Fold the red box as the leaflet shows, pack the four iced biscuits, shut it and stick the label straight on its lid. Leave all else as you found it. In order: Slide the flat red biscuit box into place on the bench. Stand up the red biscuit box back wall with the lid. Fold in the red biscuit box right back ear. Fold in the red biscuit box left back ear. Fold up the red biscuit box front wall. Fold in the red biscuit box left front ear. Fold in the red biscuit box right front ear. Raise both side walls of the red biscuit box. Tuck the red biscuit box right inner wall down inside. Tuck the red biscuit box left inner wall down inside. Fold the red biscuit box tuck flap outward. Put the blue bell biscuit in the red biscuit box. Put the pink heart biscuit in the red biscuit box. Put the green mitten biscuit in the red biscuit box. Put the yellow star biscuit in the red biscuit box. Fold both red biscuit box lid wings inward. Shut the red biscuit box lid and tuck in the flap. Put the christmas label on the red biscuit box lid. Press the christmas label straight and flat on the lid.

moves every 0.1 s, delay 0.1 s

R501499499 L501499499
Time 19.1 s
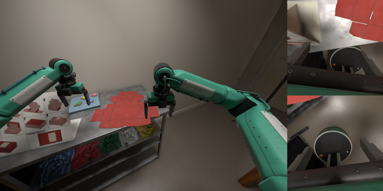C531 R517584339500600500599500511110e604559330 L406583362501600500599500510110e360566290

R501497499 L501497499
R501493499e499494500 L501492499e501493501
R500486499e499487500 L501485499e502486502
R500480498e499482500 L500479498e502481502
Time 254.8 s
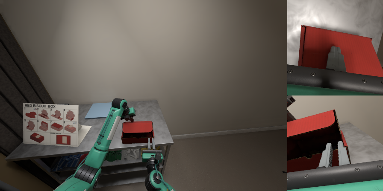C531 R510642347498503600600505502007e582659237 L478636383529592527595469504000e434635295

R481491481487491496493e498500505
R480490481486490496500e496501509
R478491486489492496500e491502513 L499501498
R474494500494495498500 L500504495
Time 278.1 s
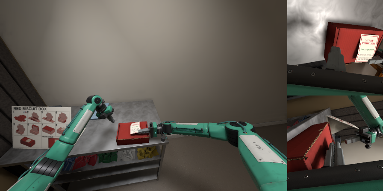C531 R489644362401505489495400499000e609593321 L445636379542591503590458508000e395621294

L555505505500501504500
L555506504500500504500
L551506504500500503500
L546508503500500503500
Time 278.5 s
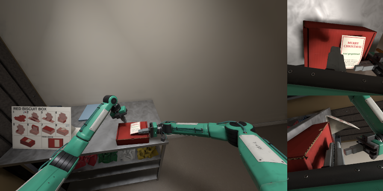C531 R489644362401505489495400499000e609593321 L468639381536593502593464507000e407621301

L537514502
L527519501
L514520500
L506518499
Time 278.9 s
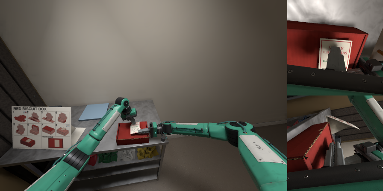C531 R489644362401505489495400499000e609593321 L483645383534594502594466507000e419621304

L501514499
L500510499
L499510499
hold
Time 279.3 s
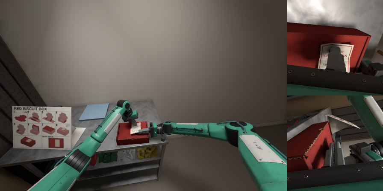C531 R489644362401506490494400499000e609593322 L484649383535594503593465507000e421623304

hold
R498498497500499501500
R499500500500500500500
hold
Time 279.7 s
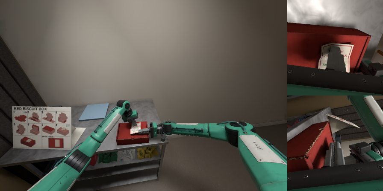C531 R489644362401506490494400499000e609594322 L484649384535594503593465506000e420623304

R499499500
hold
R499500500500500500500
hold
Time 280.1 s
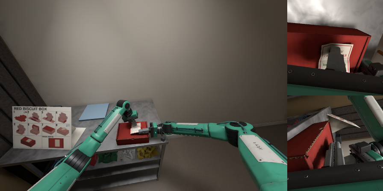C531 R490644363401506491494400499000e609594322 L484649384535594503593465506000e420623304

hold
hold
R499499500500500500514
R499500500500500500509
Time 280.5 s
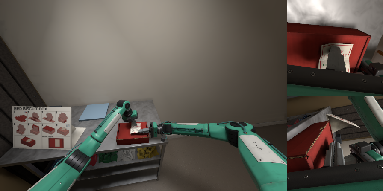C531 R490644363401506491494400499001e609594322 L484649384535594503593465506000e420623304

hold
R498498495500499500500
R498496488500499500505
R499496482500499501500
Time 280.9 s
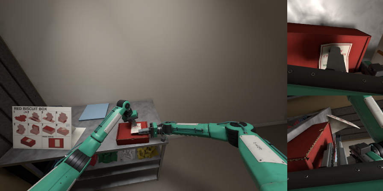C531 R489644361401506490494400499008e609594321 L484649384535594503593465507000e421623304

R501498478
R502499482
R500499492
hold
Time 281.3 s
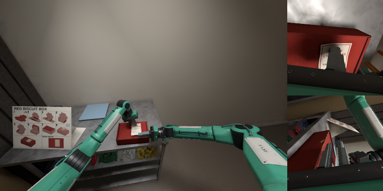C531 R490643354401505489495400499013e614594319 L484649384535594503593465507000e420623304

hold
hold
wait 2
R499501501
hold
